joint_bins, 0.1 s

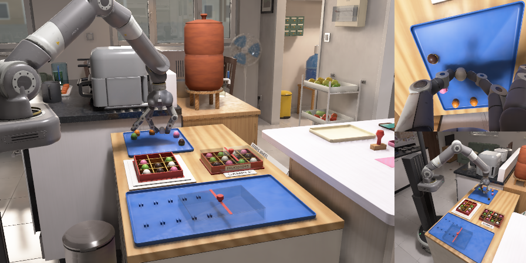R joints -20 47 3 88 -19 51 -139, 638 237 81, 3 -1 -100, -88 47 -3, 27, tips 0 -25 176, 30 125 157, 0 25 178, -30 125 157. Torso joints 807. Base. Camera -8 -1214 535, 47 83 -29, 87 -50 -1

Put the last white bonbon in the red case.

132 121 126 142 131 120 135 21 128 128 128 128 128 128 128 128 128 128 128 128 128 128 128 128
